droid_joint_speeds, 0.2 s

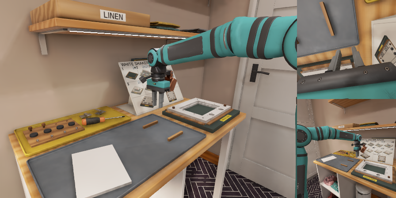R joints -21 6 95 0 79 78, 676 233 77, 0 -1 -100, 83 55 -1, 30. Base. Camera -92 430 352, 94 -18 -30, -19 -98 1

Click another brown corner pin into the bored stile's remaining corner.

[-0.33, 0.15, -0.18, 0.00, 0.04, 0.33, 0.73, 0.000, 0.000, 0.00]
